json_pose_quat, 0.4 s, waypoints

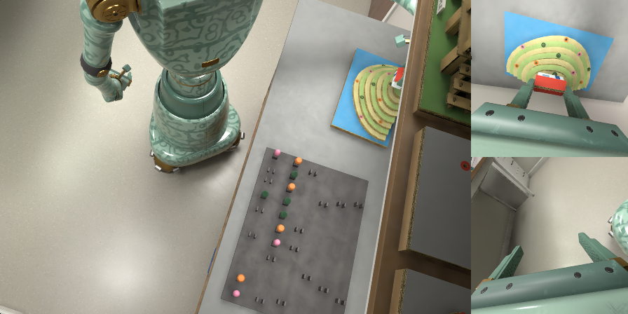R -215 -260 529, -81 25 -53, 53 71 -47, 110. L 448 518 1020, 2 0 -100, -67 74 -2, 57. Base. Camera 759 -320 1945, -27 24 -93, 42 90 11
{"right": {"position": [-0.215, -0.260, 0.529], "rotation": [0.479, -0.376, -0.790, 0.068], "gripper": 0.110}, "left": {"position": [0.448, 0.518, 1.020], "rotation": [0.010, -0.361, 0.932, -0.006], "gripper": 0.057}, "base": [0.000, 0.000, 0.000]}

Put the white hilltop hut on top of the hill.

{"left": {"position": [0.456, 0.530, 1.019], "rotation": [0.024, -0.363, 0.931, 0.006], "gripper": 0.055}}
